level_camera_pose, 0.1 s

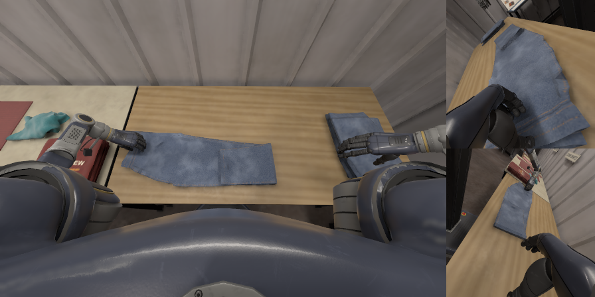R 480 495 182, 0 100 0, -96 0 27, 96, tips 15 -12 123, 21 106 124, 4 107 126, -12 107 122, -28 105 102. L -435 697 306, 1 100 0, -100 1 0, 42, tips 15 -8 124, 21 -65 126, 4 -65 126, -12 -63 122, -28 -65 109. Base. Head 0 66. Camera 1537, 0 91 41, 100 0 0
R620624295500600500404500527096t500500500i500500500m500500500r500500500l500500500 L391674326501600500400501500042t500500500i500500500m500500500r500500500l500500500 B500500500 E500500

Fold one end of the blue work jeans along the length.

R620624296t500501500i500501500r500500499 L392675326502600500400502501025t500496500i500505500m500505500r500505500l500505500
